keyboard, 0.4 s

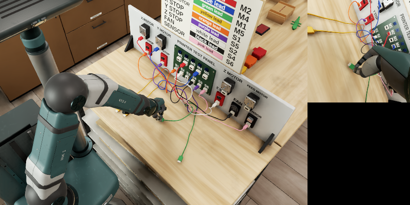R 22 971 684, 24 97 -10, 38 0 92, 0, tips 15 39 124, 17 54 124, 6 43 71. Base. Camera 1009, -1 78 62, 100 1 0

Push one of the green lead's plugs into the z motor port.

> f8 middle 0 0 1
